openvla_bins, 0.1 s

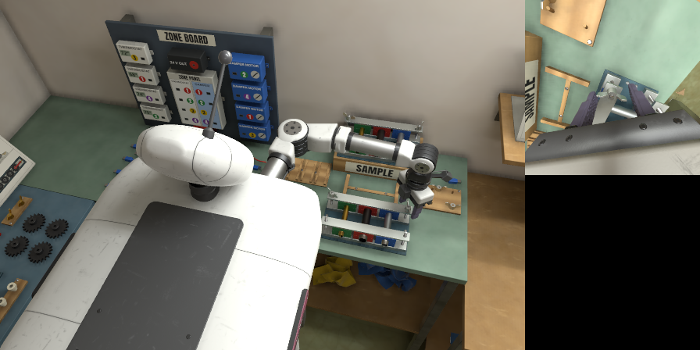R 451 98 1312, 8 64 77, 33 71 -62, 56. Base. Camera 2034, -8 -64 -76

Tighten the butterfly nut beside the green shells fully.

128 124 123 128 128 128 129 128 128 128
